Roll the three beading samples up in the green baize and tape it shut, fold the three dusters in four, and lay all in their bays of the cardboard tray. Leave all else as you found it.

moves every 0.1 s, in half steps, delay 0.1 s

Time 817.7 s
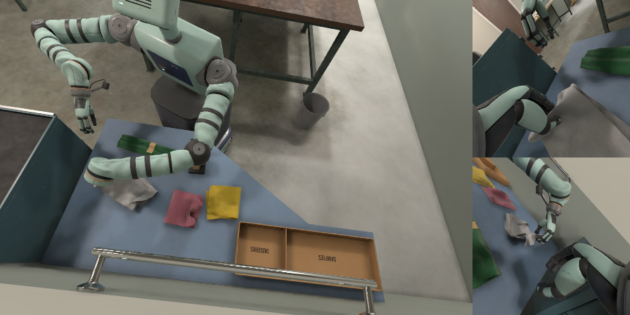C564 R385688365501597474506474404030t513518604i518561605m503561605e332658453 L404702321505600498587495451001t514465603i517451604m504452604e490664331

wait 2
L497484505
L492468507
L490454508
L488444510
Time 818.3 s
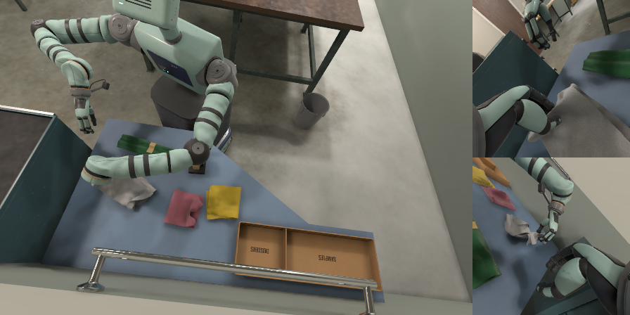C564 R385688365501597474506474404030t513518604i518561605m503561605e332658453 L403699321505600498587495451001t514465603i517451604m504452604e489662331

L486440509
L488440510
L492440508m500503499
L495438505
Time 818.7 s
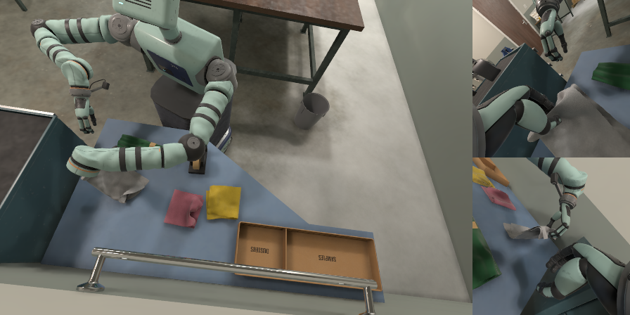C564 R384688365501597474506474404030t513518604i518561605m503561605e332658453 L400687323505600498587495451001t514465603i517451604m504452604e485655332

L495438505
L495438505t500489496
L497438503
L499440504502500502500
